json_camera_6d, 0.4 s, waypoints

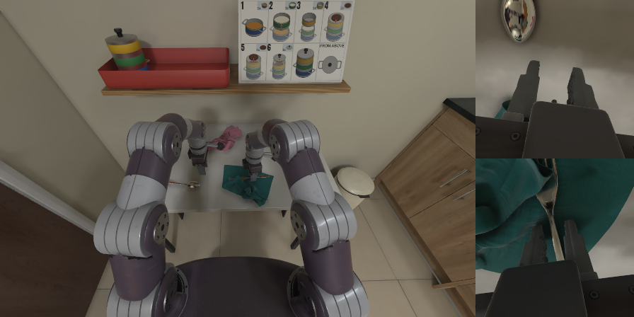R 67 82 821, 0 66 75, -19 -73 65, 23. L -156 46 802, -1 67 74, 5 -74 67, 34. Base. Head 0 48. Camera 685, 0 -67 -74
{"right": {"position": [0.067, 0.082, 0.821], "rotation": [-0.982, 0.145, -0.123, -0.190, -0.735, 0.651], "gripper": 0.023}, "left": {"position": [-0.156, 0.046, 0.802], "rotation": [-0.999, -0.041, 0.026, 0.047, -0.737, 0.674], "gripper": 0.034}, "base": [0.000, 0.000, 0.000], "head": [-0.001, 0.838]}

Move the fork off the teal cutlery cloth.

{"right": {"position": [0.066, 0.085, 0.825], "rotation": [-0.983, 0.141, -0.114, -0.181, -0.730, 0.658], "gripper": 0.023}, "left": {"position": [-0.156, 0.046, 0.802], "rotation": [-0.999, -0.041, 0.025, 0.047, -0.737, 0.674], "gripper": 0.034}, "base": [0.000, 0.000, 0.000], "head": [-0.002, 0.838]}
